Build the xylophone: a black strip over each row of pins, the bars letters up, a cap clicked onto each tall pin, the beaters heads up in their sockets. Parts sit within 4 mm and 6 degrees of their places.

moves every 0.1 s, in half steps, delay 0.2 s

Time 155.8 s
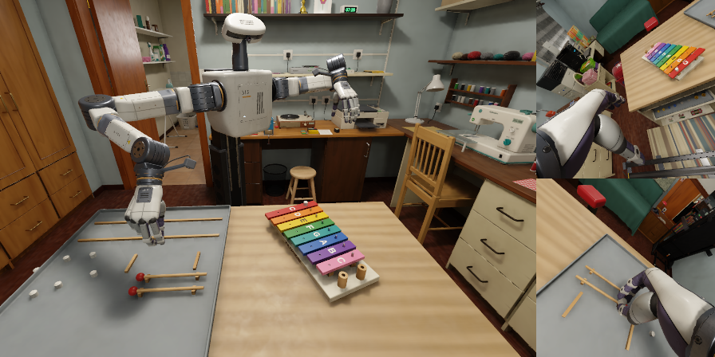C527 R434606371500600500507500400006t515536624i524557626m506558625r491541557l478542551e366541446 L577558501500600500473500596096t515512623i521394624m504394625r487393622l472396602e596532601

R611502555r500502499
R612502558
R612500558
R613500556
R613500556e603484434 Le500502500
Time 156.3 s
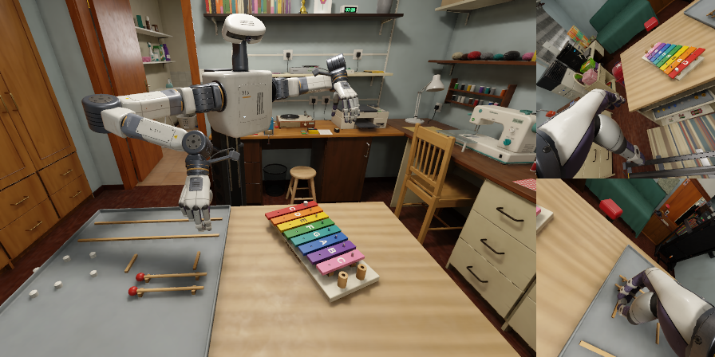C527 R462606385500600500507500400006t515536624i524556626m506558625r490543556l478542551e379539432 L577558501500600500473500596096t515512623i521394624m504394625r487393622l472396602e596532601

R611500555
R610498557
R610500557
R610500557e630494465
R611500555e630492474
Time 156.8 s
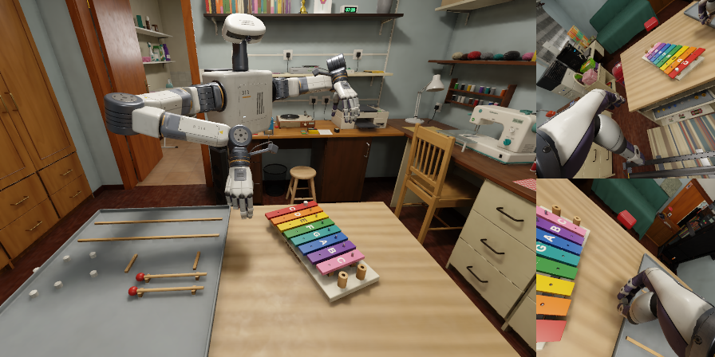C527 R492606400500600500507500400005t515537624i524556626m506557625r490543556l478542551e409537415 L577558501500600500473500596096t515512623i521394624m504394625r487393622l472396602e596532601

R610500557e634498484
R610502557e630500493
R610504557
R608510556
R604514552
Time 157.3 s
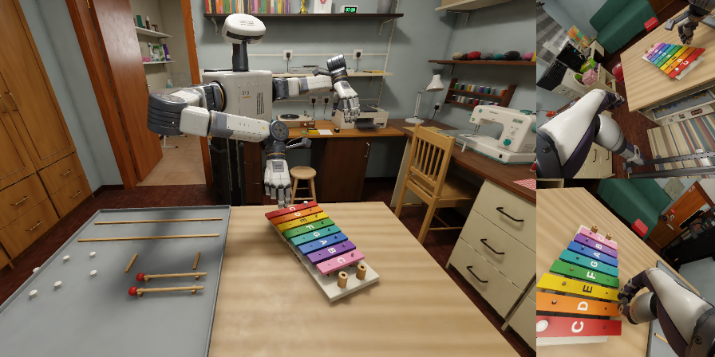C527 R519606414500600500507500400005t515537624i524556626m506557625r490543556l478542551e441536411 L577558501500600500473500596096t515512623i521394624m504394625r487393622l472396602e596532601

R589522545e598518522
R570530535e582514524
R541532522e548518516
R518532509e524520509
R504520502500500500500
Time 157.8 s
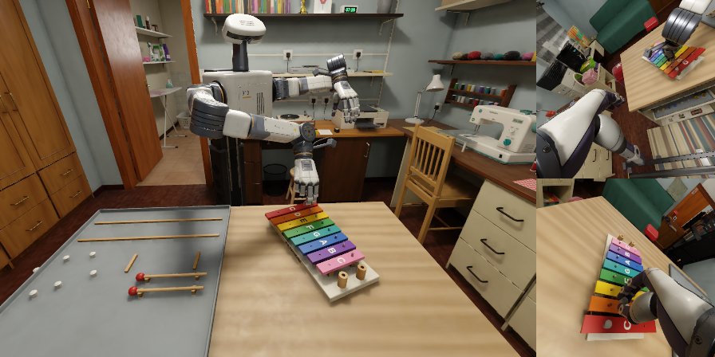C527 R538611423500600500507500400005t515537624i524556626m506557625r490543556l478542551e462540415 L577558501500600500473500596096t515512623i521394624m504394625r487393622l472396602e596532601

hold
hold
R500500500
hold
hold
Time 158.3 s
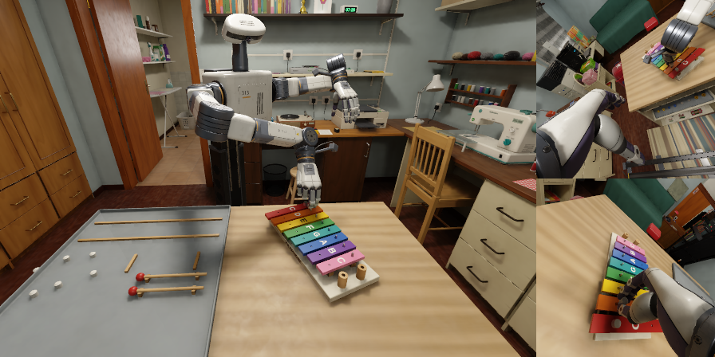C527 R539615424500600500507500400005t515537624i524556626m506557625r490543556l478542551e465542416 L577558501500600500473500596096t515512623i521394624m504394625r487393622l472396602e596532601

R499502502
R501506503
R501510503
R500510500
R500512500
R501512498
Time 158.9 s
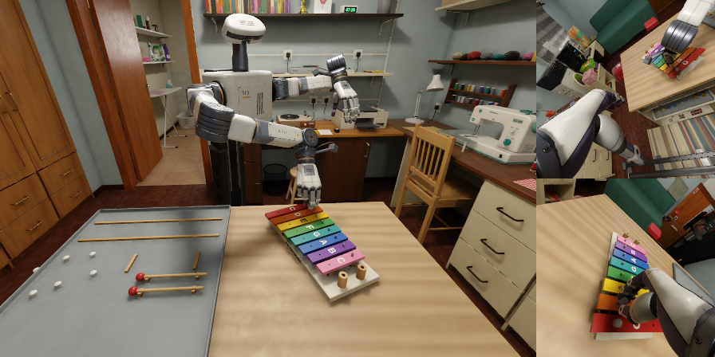C527 R539616424500600500507500400005t515537624i524556626m506557625r490543556l478542551e465543416 L577558501500600500473500596096t515512623i521394624m504394625r487393622l472396602e596532601

R500512500
R500510500
R500512500
R500510500t500508498
R500506500
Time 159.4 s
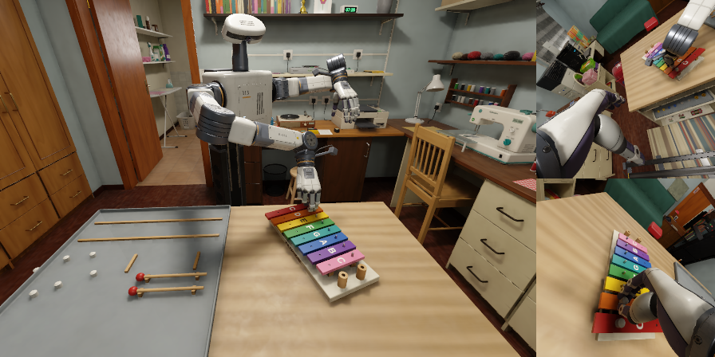C527 R539618424500600500507500400005t515537624i524556626m506557625r490543556l478542551e465544417 L577558501500600500473500596096t515512623i521394624m504394625r487393622l472396602e596532601

R500500500
hold
hold
hold
Rt502509497i499496498m500495497
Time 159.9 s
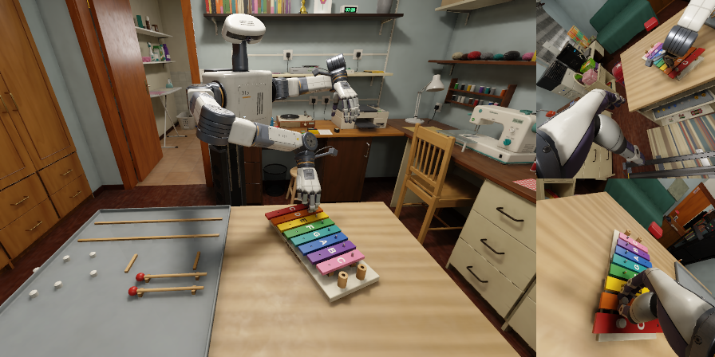C527 R539619424500600500507500400005t514536624i524555625m506557625r490543556l478542551e465545417 L577558501500600500473500596096t515512623i521394624m504394625r487393622l472396602e596532601

hold
Rt501505498i499498499m500497499
Rt500501500i500499500m500500501
Rt499498500i500501500m500503501
Rt500496500i500504500m500504500
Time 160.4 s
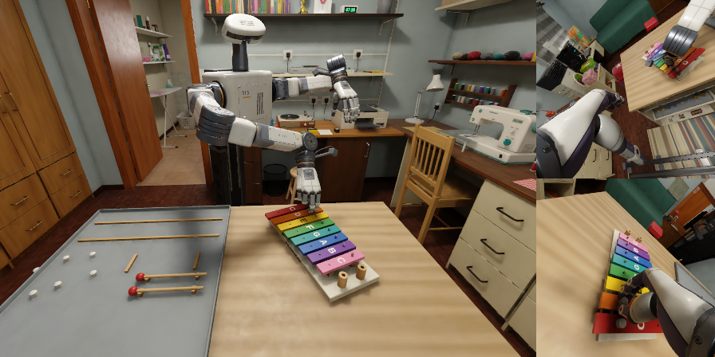C527 R539619424500600500507500400006t514536624i524556625m506557625r490543556l478542551e465545417 L577558501500600500473500596096t515512623i521394624m504394625r487393622l472396602e596532601

Rt500496500i500505500m500505500
hold
Ri500502500m500501500
hold
R500494500
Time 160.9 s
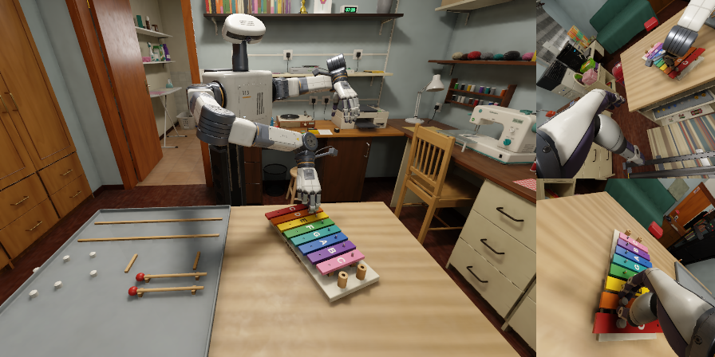C527 R539619424500600500507500400016t514531624i524561625m506563625r490543556l478542551e465545417 L577558501500600500473500596096t515512623i521394624m504394625r487393622l472396602e596532601

R500484500i500502500r500499502l500499501
R500474500t501505500i500495500m500495500r500497510l501497508
R500472496l501497508
R499478493t501505500m500495500
Rt500505500i499494500m500495500l500500502
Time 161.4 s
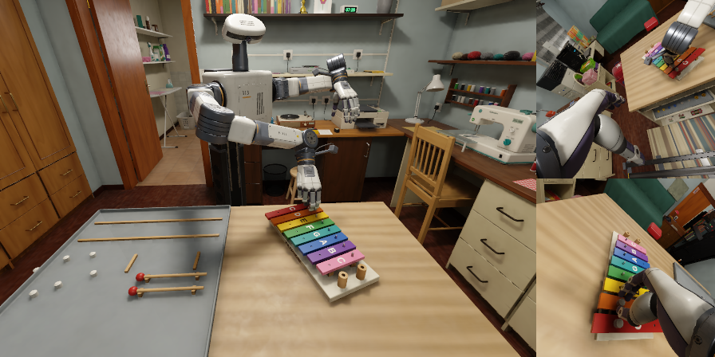C527 R539616424500600500507500400012t514533624i524560626m506560625r490540562l479539556e465544416 L577558501500600500473500596096t515512623i521394624m504394625r487393622l472396602e596532601

Rt500504500m500495500
R500504500t500504500i500494500m500495500
R500510500t500505500m500496500
R500516500t500502499i500498499m500498499
R500520500t501508497i498495498m500496498r500500499l500500499
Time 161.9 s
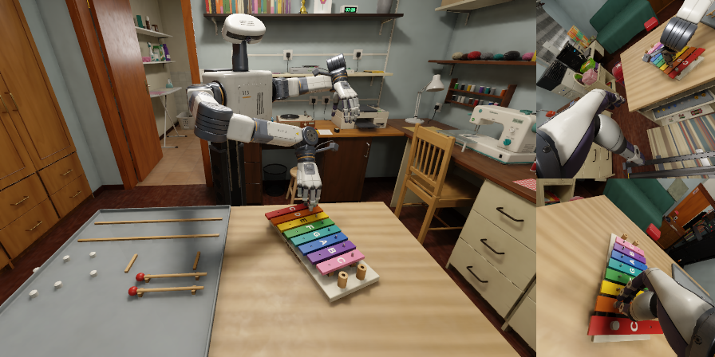C527 R539614423500600500507500400000t515540624i524552626m506553626r490540566l479539559e464542416 L577558501500600500473500596096t515512623i521394624m504394625r487393622l472396602e596532601

R500524500t501514495i498493497m499493497r500500497l501500497
R500534500t502518493i498492496m499491496
R500542500t501513496i499494498m499494498r500500497l501501497
R500546500502500501500t501507498i499497500m500496499r500500497l500500498
Rr500501498l500501498
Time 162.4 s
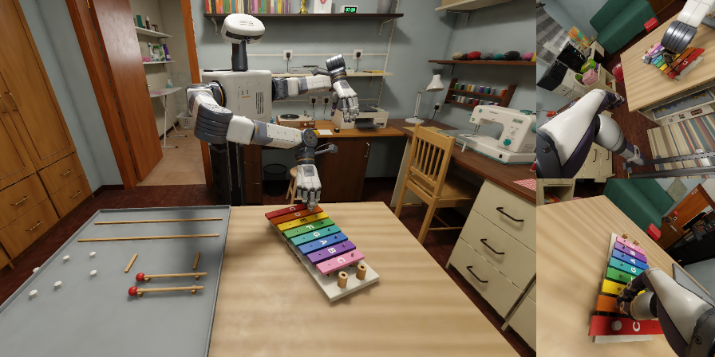C527 R539616423501600499507499400000t514541624i524548624m506551625r490540563l479539556e464544416 L577558502501600500473501596096t515512623i521394624m504394625r487393622l472396602e596532601

hold
hold
R500530500l500500501e504504502
R500510500r500500501e498496499
R495482497l500500502e489482495
R481454493502498501500r500500501e472472489
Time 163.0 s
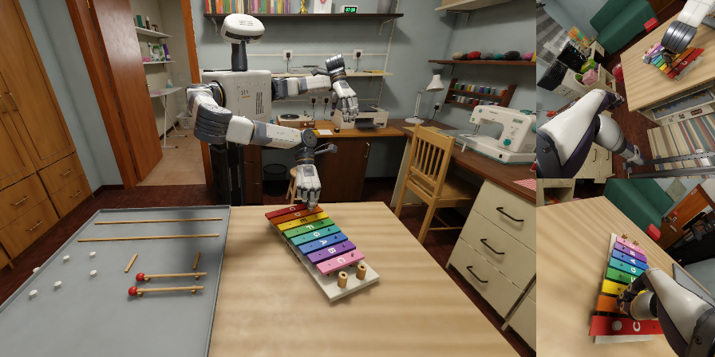C527 R539616423501600499507499400000t515541624i523548625m506551625r490541561l479540555e464544416 L577558502501600500473500596096t515512623i521394624m504394625r487393622l472396602e596532601

R450438480t501502499i501504501m500501499r500500502e440462478
R416444471500496500500t501493500i501511501m500510500l500500502e404464474
R395464461500494500500t501487500i502517501m500515500r500499503l500499503e383472475
R388480455500492500500i500515500m500513501r500500502e371482483 Le499496502
R387490453500494500500r500500502e362490492
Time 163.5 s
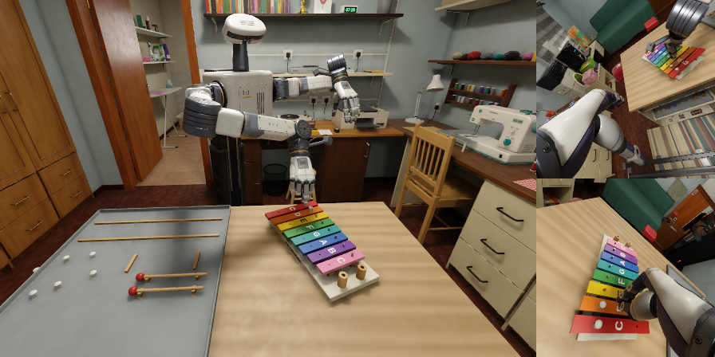C527 R528606419500600500509500400001t515539624i524553626m506556625r490541563l479540558e448537412 L577558502500600500473500596096t515512623i521394624m504394625r487393622l472396602e596532601

R386500456500494500500e363496503
R387496457500494500500i500501499
R386500456500494500500
R384502456500494500500
R386500455500494500500
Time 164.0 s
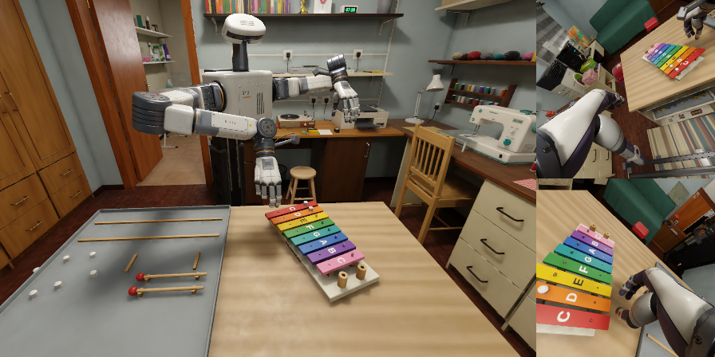C527 R503603409501600500514500401022t515528624i524566626m506566625r490540566l478539559e421535412 L577558501500600500473500596096t515512623i521394624m504394625r487393622l472396602e596532601

R386500455499492502500
R386500456499492502500
R386500456500494500500
R387500457500494500500
R386502455500494500500e409518589
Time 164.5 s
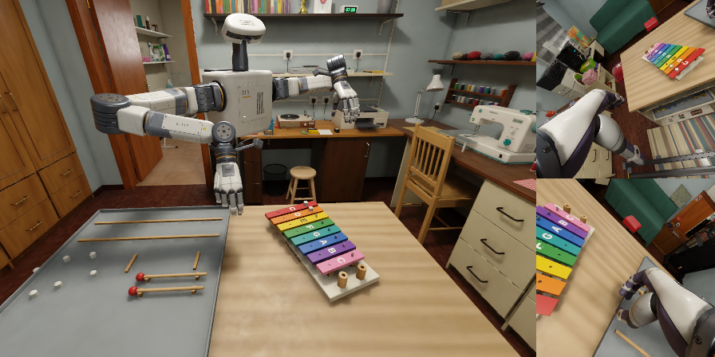C527 R475604398500600500521500402023t515528624i524566625m506566625r490540566l478539560e388538425 L577558501500600500473500596096t515512623i521394624m504394625r487393622l472396602e596532601

R386502455500494500500e419520590
R387500457500494500500e432520587
R387498457500494500500e443514582
R386500456500494500500e452514577
R384502456500494500500
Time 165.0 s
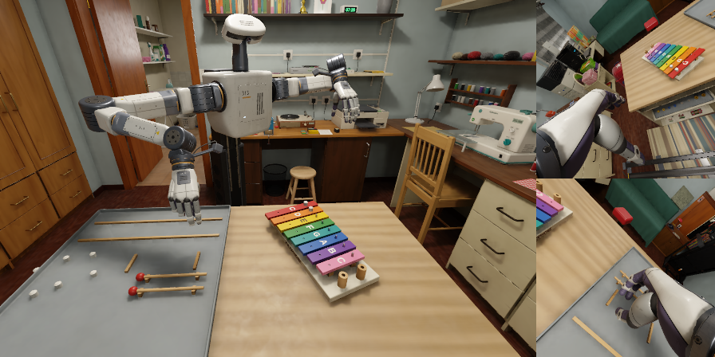C527 R445603387501600500526500403023t515528624i524566625m506566625r490540566l478539560e363543450 L577558501500600500473500596096t515512623i521394624m504394625r487393622l472396602e596532601

R386500455499492502500
R385502454499492502500
R388502455499494502500e486504533
R386508456500494500500e490508526
R389516458500494500500e494508517
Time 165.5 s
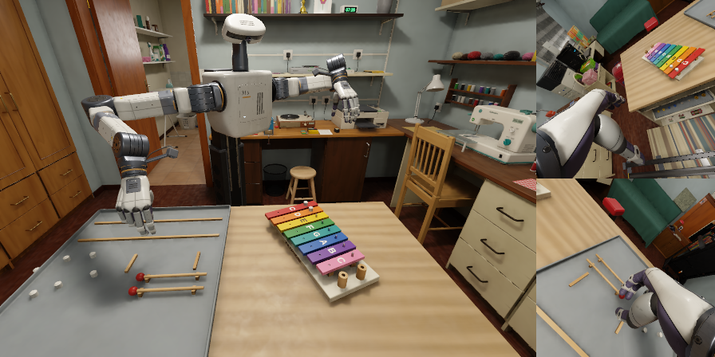C527 R419604377501600500531500405023t515528624i524566625m506566625r490540566l478539560e357544462 L577558501500600500473500596096t515512623i521394624m504394625r487393622l472396602e596532601

R389530458500492500500e498504504
R401546461e503508495
R416562467499494502500e507514486
R444568478e509516480
R467570486e510514485
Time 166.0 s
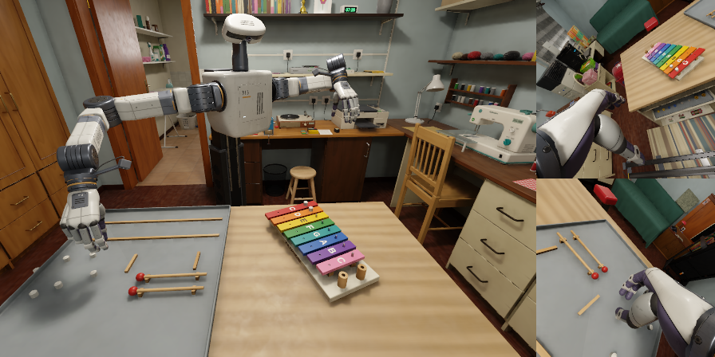C527 R390611366501600501536500407023t515528624i524566625m506566625r490540566l478539560e356546464 L577558501500600500473500596096t515512623i521394624m504394625r487393622l472396602e596532601

R486558493
R495542497
R500522500
hold
hold
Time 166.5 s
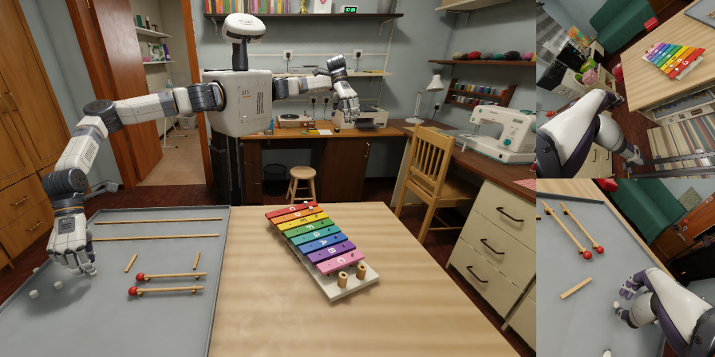C527 R384624363500600500537500407023t515528624i524566625m506566625r490540566l478539560e358548460 L577558501500600500473500596096t515512623i521394624m504394625r487393622l472396602e596532601

hold
R500510500
R500522500
R500526500
R500522500t500505500i500496500m500495500
R500516500
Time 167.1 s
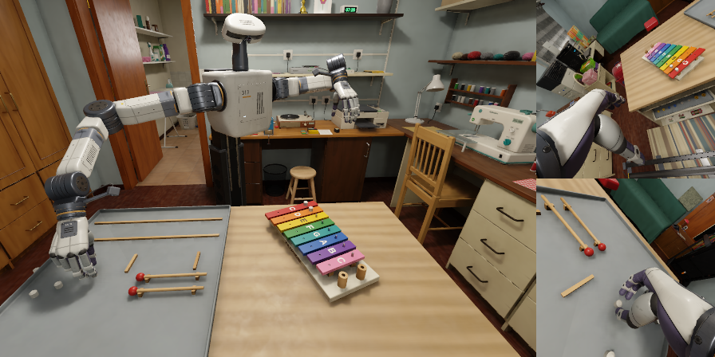C527 R384627364500600500537500407023t515528624i524566625m506566625r490540566l478539560e359549460 L577558501500600500473500596096t515512623i521394624m504394625r487393622l472396602e596532601

R500510500i500496500m500494499
Rt500504500i500496500m500494500
Rt500504500i500496500m500495500
Ri500496500m500495500
Rt500499500i500496501m500500499
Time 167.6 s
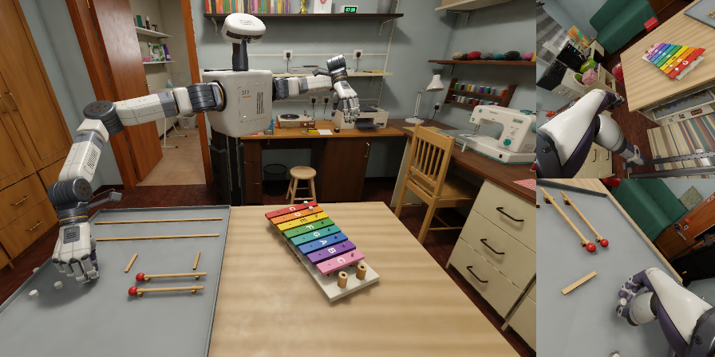C527 R384630364500600500537500407011t515533624i524560625m506558626r490540566l478539560e359549459 L577558501500600500473500596096t515512623i521394624m504394625r487393622l472396602e596532601

Ri500496500
R500494500i499494500
R500478500t500506499i499498499m500497500
R502454501t501512497i499498499m500495499r500500498l501500498
R507434503t501510498i499499499m500496499r500500497
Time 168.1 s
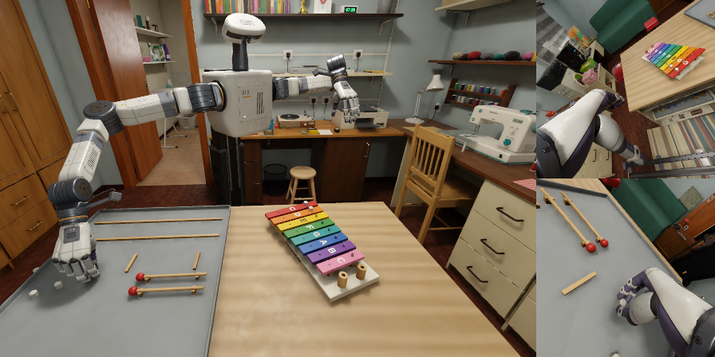C527 R384629364500600500537500407010t515532625i524555626m506558625r490540566l478539560e359549459 L577558501500600500473500596096t515512623i521394624m504394625r487393622l472396602e596532601

R524424509t501509497i499497498m500496498l501500497
R550420515i499496498r500500497e489488523
R576428523m500495497r500500497l500500497
R594444530t500509498
R605464535500498500500t501511497i499495499m499494498r500500497l500501498
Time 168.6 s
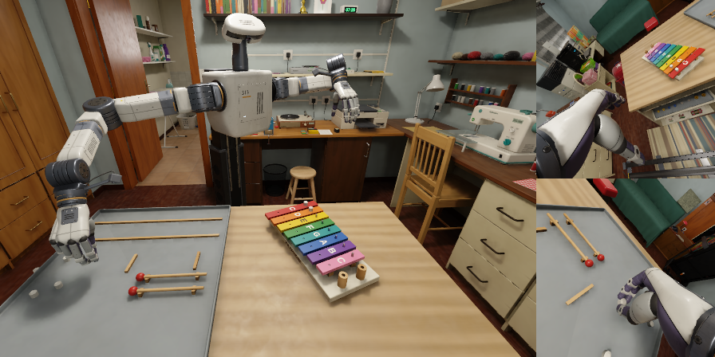C527 R391613366500600500537500407007t515535624i524556625m507557625r490540562l479539556e356546464 L577558501500600500473500596096t515512623i521394624m504394625r487393622l472396602e596532601

R612480536t501512497m499494498l501501498
R613490536t501512496i499495498r500501497l500501498e508496479
R616496536l500501498e516504468
R615500537m500493497r499501498
R615498537
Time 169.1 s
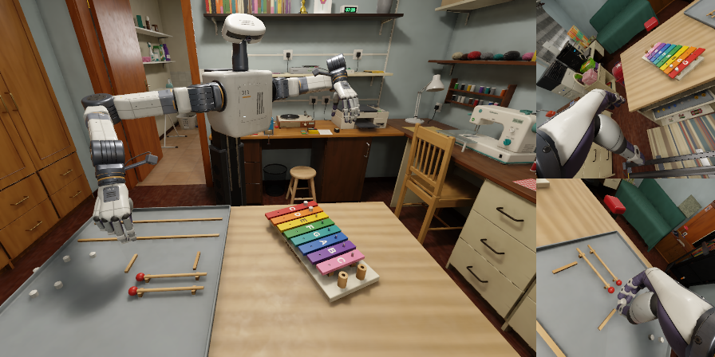C527 R414606373500600500538500408006t516535624i524556626m506557625r491540558l479540553e357543462 L577558501500600500473500596096t515512623i521394624m504394625r487393622l472396602e596532601

R614502539t500511497r499501499l500501499
R613500536
R613500536
R615500537r500502499
R612500538
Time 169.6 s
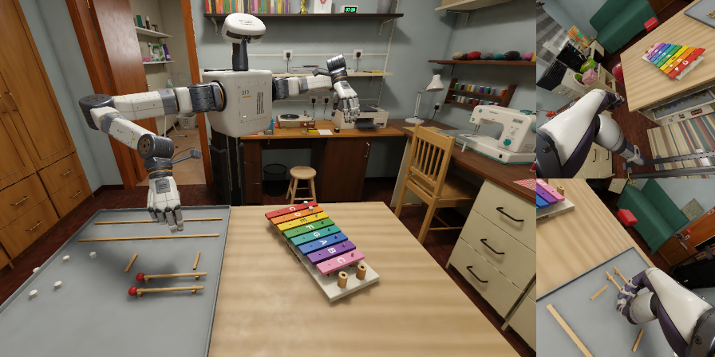C527 R442606382500600500538500408006t515535624i524556625m506557625r490542556l478542551e364542450 L577558501500600500473500596096t515512623i521394624m504394625r487393622l472396602e596532601

R612500538
R615500537
R615500537
R615500537e603486428 Le499500502
R613500536
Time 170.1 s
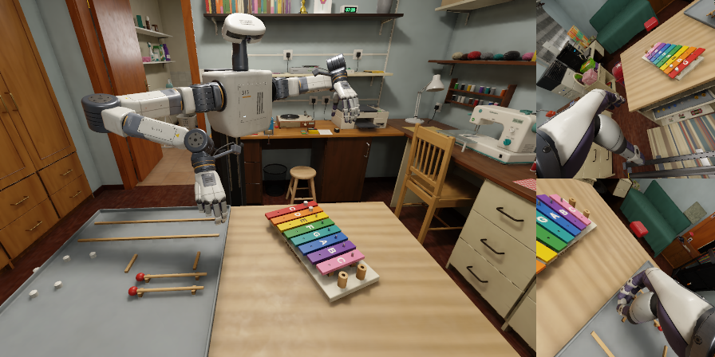C527 R472606392500600500538500408005t515536624i524556625m506555625r490543556l478542551e385539427 L577558501500600500473500596096t515512623i521394624m504394625r487393622l472396602e596532601

R613498536
R613500536
R612500538e623492461
R615500537e627494470
R613502536498500499500e623494479
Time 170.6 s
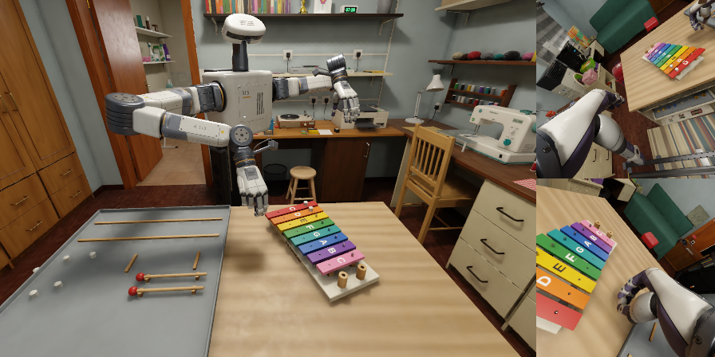C527 R497606400500600500538500407005t515536624i524557625m506554625r490543556l478542551e407537415 L577558501500600500473500596096t515512623i521394624m504394625r487393622l472396602e596532601

R612504538e625502489 Le501506498
R611506537e621504498
R607512536e619510506
R596518531e601516511
R578526526e584518514
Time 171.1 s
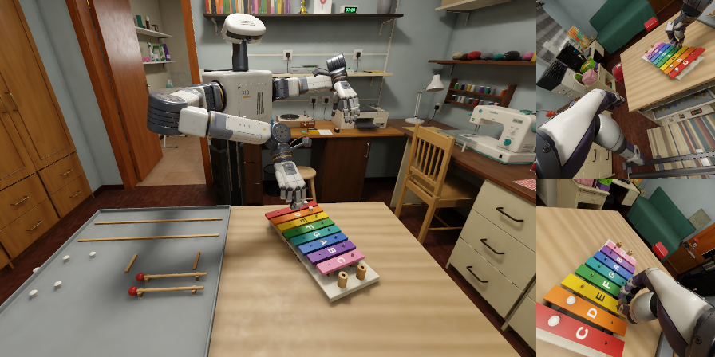C527 R528607410500600500538500407005t515536624i524557625m506554625r490543556l478542551e443537411 L577558501500600500473500596096t515512623i521394624m504394625r487393622l472396602e596532601

R553532519
R529532509
R510526503
hold
hold
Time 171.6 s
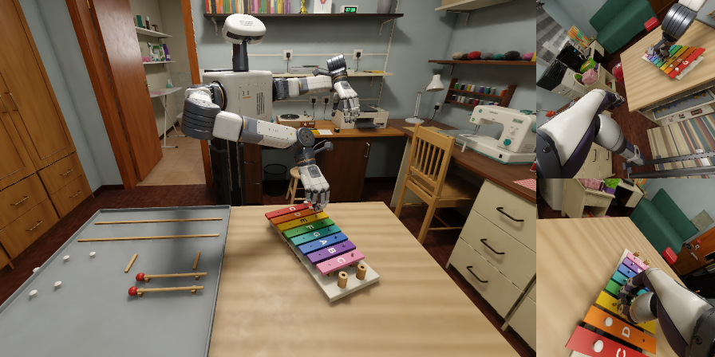C527 R543613415500600500538500407005t515536624i524557625m506554625r490543556l478542551e456540414 L578558501500600500473500596096t515512623i521394624m504394625r487393622l472396602e596532601

hold
hold
R498500499
R496502498
R496504500502500501500
R497508501
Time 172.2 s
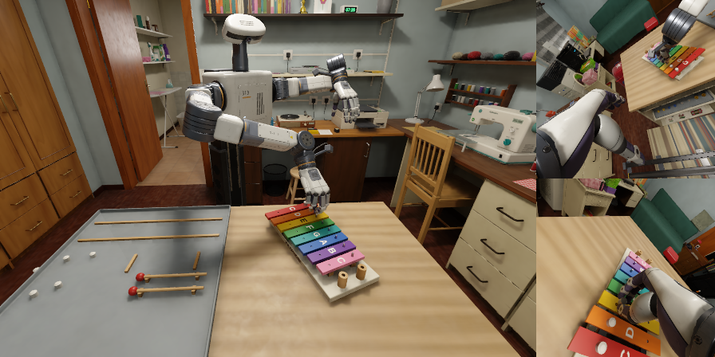C527 R543615415500600499538499407005t515536624i524557625m506554625r490543556l478542551e457541414 L577558501500600500473500596096t515512623i521394624m504394625r487393622l472396602e596532601

R500510500
R500512500
R500512500
R500512500
R500510500
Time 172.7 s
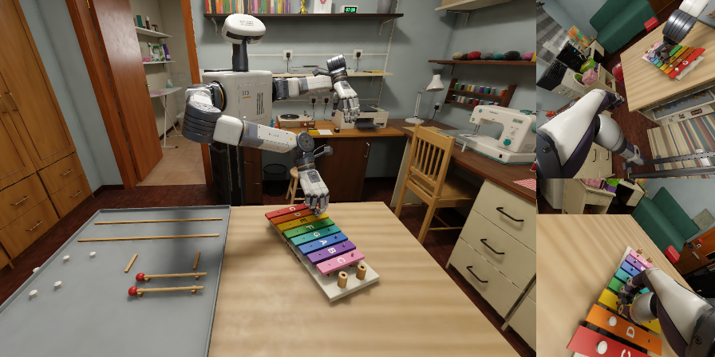C527 R542617415500600500538500407005t515536624i524557625m506554625r490543556l478542551e457543414 L577558501500600500473500596096t515512623i521394624m504394625r487393622l472396602e596532601

R500510500
R500508500
hold
hold
Rt502511497
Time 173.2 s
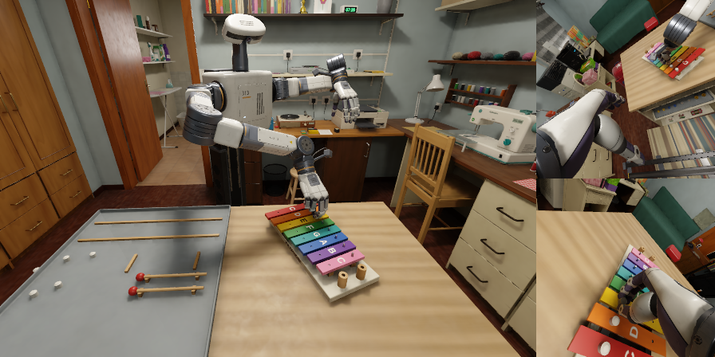C527 R542619415500600500538500407005t515536624i524557625m506554625r490543556l478542551e457544414 L577558501500600500473500596096t515512623i521394624m504394625r487393622l472396602e596532601

hold
Rt501508497i499496499m500497498
Rt500503499i500499500m500499500
Rt499499500i500501500m500501500
Rt499497500i500503500m500503500
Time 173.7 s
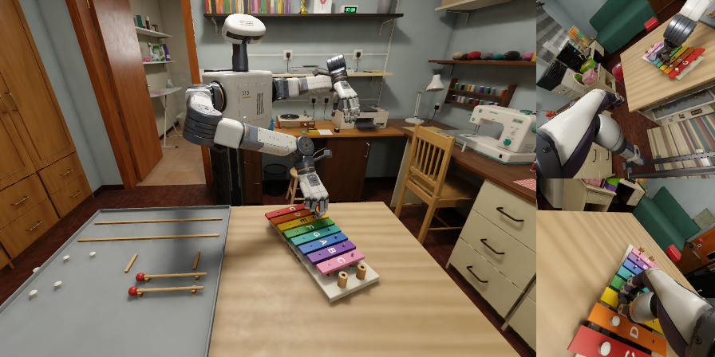C527 R542619415500600500538500407005t516536624i524557625m506554624r490543556l478542551e457544414 L577558501500600500473500596096t515512623i521394624m504394625r487393622l472396602e596532601

Rt499495500i500505500m500505500
hold
Ri500503500
hold
R500498500
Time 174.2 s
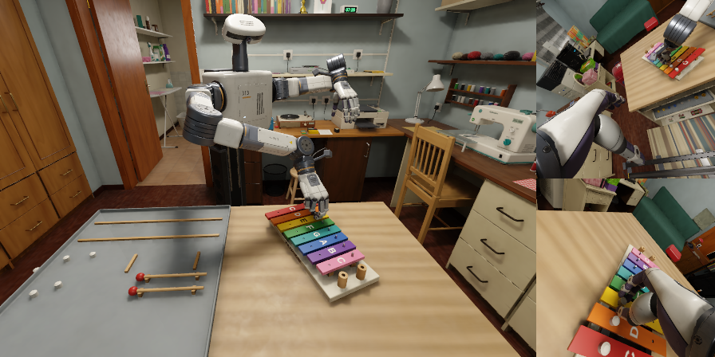C527 R542619415500600500538500407016t515530625i524563626m506560625r490543556l478542551e457544414 L577558501500600500473500596096t515512623i521394624m504394625r487393622l472396602e596532601

R500488500
R500478500t500506500i499495500m500496500r500497510l501497509
R504472497e496482498
R504476495t500506500i500494500m500496500e498484499
R504484495t500505500i500494500m500496500r500500503l500500502e498488499
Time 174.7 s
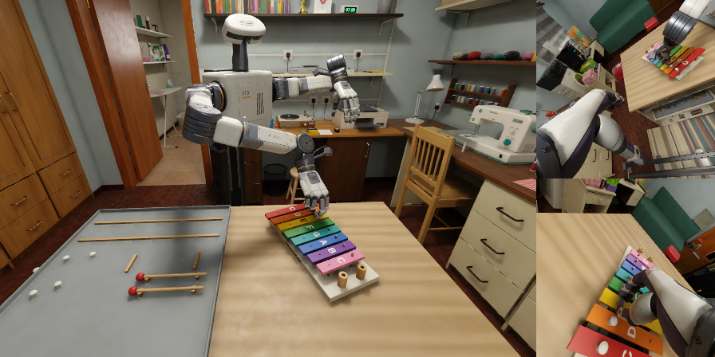C527 R542616415500600500538500407012t515533625i524561626m506558625r490541561l479539555e457543414 L577558501500600500473500596096t515512623i521394624m504394625r487393622l472396602e596532601

Rt500505500i500494500m500496500e498498499
R500502500t500505500i500494500m500495501
R500506500t500503499i500498499m500499500
R500512500t500507498i499496499m500497499r500500499l500500499
R500518500t501512496i498493498m499494497r500500497l501500498
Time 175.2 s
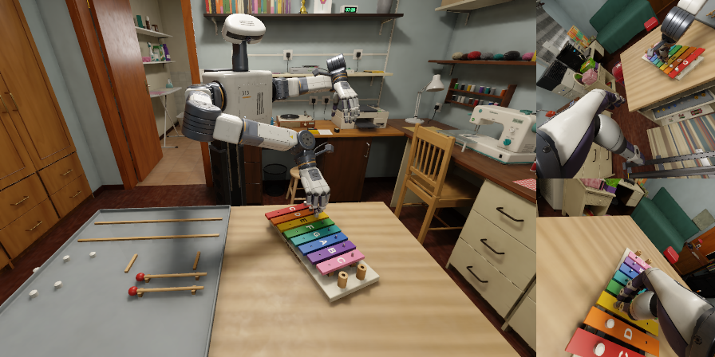C527 R543614414500600500538500407000t515540625i524552626m506552626r490540566l479539560e456541414 L577558501500600500473500596096t515512623i521394624m504394625r487393622l472396602e596532601

R500524500t502517494i498490497m499491496l501500497
R500530500t501510497i499494498m500495498r500500497
R498540499t501507498i499497499m500498499r500500497l501500497e504514502
R499546497l500501498e505516503
R500546496r500501498e505516503
